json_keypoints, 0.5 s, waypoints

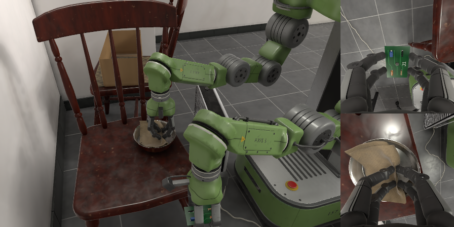R 605 -63 479, 0 0 -100, -97 26 0, 0, tips 18 -12 147, 18 4 147, -18 7 148, -18 -9 147. L 600 297 523, 0 0 -100, -17 -99 0, 46, tips 18 31 147, 18 -31 146, -18 -31 146, -18 31 146. Camera 770 635 1100, -22 -77 -60, -96 28 -1
{"right": {"points": [605.5, -63.1, 598.8, 615.1, -65.2, 478.8, 595.8, -60.0, 478.8], "thumb": [18.2, -11.5, 146.5], "index": [18.4, 3.6, 147.3], "middle": [-18.4, 6.6, 147.6], "ring": [-18.4, -9.0, 147.0]}, "left": {"points": [600.9, 297.5, 643.1, 594.8, 265.0, 523.2, 605.9, 329.9, 523.1], "thumb": [18.4, 30.5, 146.7], "index": [18.4, -31.3, 146.1], "middle": [-18.4, -30.7, 146.1], "ring": [-18.4, 31.2, 146.4]}}

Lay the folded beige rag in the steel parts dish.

{"right": {"points": [609.3, -63.1, 600.5, 622.1, -66.0, 480.4, 596.4, -59.1, 480.5], "thumb": [18.2, -17.0, 145.4], "index": [18.4, 14.8, 145.1], "middle": [-18.4, 14.6, 145.1], "ring": [-18.4, -15.5, 145.0]}, "left": {"points": [601.0, 297.8, 643.1, 596.1, 272.4, 523.1, 604.7, 322.9, 523.0], "thumb": [18.4, 24.9, 145.2], "index": [18.4, -22.7, 144.8], "middle": [-18.4, -22.1, 144.3], "ring": [-18.4, 23.4, 144.7]}}
